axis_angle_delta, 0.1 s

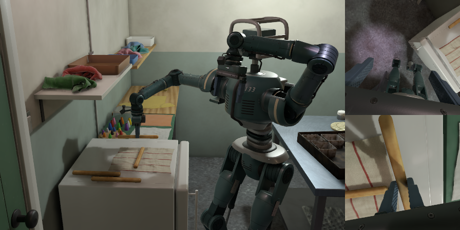R 366 -508 67, 1 0 -100, -60 -80 -1, 20. L 344 142 432, 17 0 -99, 0 -100 0, 110. Base. Camera 1245 1020 773, -56 -76 -32, -81 59 0

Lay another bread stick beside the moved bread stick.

right position: 0.1 1.0 0.4; rotation: 0.00 0.00 1.00 8.0; gripper: 1.9
base: 0.0 0.0 0.0
